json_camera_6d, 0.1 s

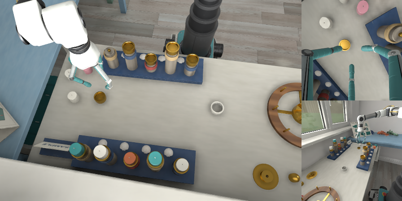R -182 -69 757, 3 38 93, 92 -37 12, 59, tips 0 -36 199, 31 18 199, -31 18 200. Base. Camera 779, -3 -38 -92
{"arm": {"position": [-0.182, -0.069, 0.757], "rotation": [-0.386, -0.850, 0.357, 0.922, -0.368, 0.120], "gripper": 0.059, "thumb": [0.000, -0.036, 0.199], "index": [0.031, 0.018, 0.199], "middle": [-0.031, 0.018, 0.200]}, "base": [0.000, 0.000, 0.000]}

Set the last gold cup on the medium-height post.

{"arm": {"position": [-0.199, -0.031, 0.801], "rotation": [-0.385, -0.848, 0.365, 0.923, -0.364, 0.129], "gripper": 0.059, "thumb": [0.000, -0.035, 0.199], "index": [0.031, 0.018, 0.199], "middle": [-0.032, 0.018, 0.200]}, "base": [0.000, 0.000, 0.000]}
